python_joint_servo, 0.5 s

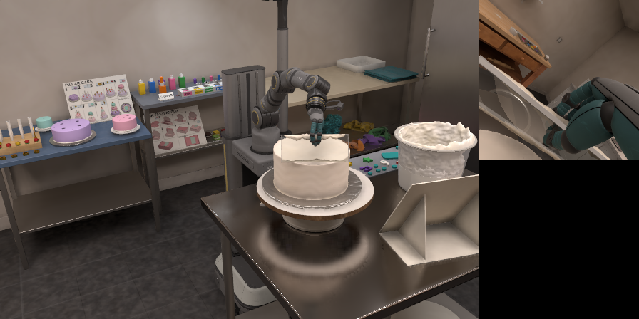R joints 0 34 -12 51 -31 45 46, 682 -146 330, 32 -24 -92, 71 -58 40, 0, tips 8 26 105, 18 37 99, 3 40 101. Torso joints 563. Base. Camera 1791 -907 895, -83 37 -42, 42 90 -4
arm.servo_j([-0.006, 0.601, -0.205, 0.897, -0.547, 0.778, 0.800])
arm.gripper.move(0.000)
arm.move_thumb(0.008, 0.026, 0.105)
arm.move_index(0.018, 0.037, 0.099)
arm.move_middle(0.003, 0.040, 0.101)
torso.move(0.563)
base.move(0.000, 0.000, 0.000)

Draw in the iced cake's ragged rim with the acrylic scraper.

arm.servo_j([-0.082, 0.504, -0.261, 1.093, -0.623, 0.713, 0.913])
arm.move_thumb(0.011, 0.041, 0.101)
arm.move_index(0.016, 0.030, 0.096)
arm.move_middle(0.004, 0.035, 0.098)
